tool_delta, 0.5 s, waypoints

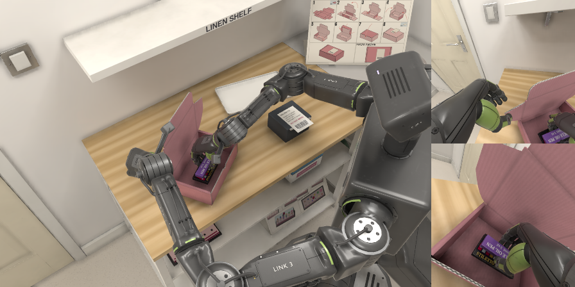R -92 1005 751, 0 100 0, -92 0 38, 24, tips 16 27 124, 21 67 126, 4 67 125, -12 66 121, -27 63 109. L -226 830 635, 20 86 46, 92 0 -40, 28, tips 15 -26 124, 21 -69 125, 4 -69 125, -13 -69 121, -27 -70 109. Base. Camera 1846, -4 77 64, 100 6 0

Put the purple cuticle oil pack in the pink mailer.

R498499501500500500486t500501500i500499500m500499500r500499500l500500500 L500500500500500500499t500500500m500500500l500500500 B500500500
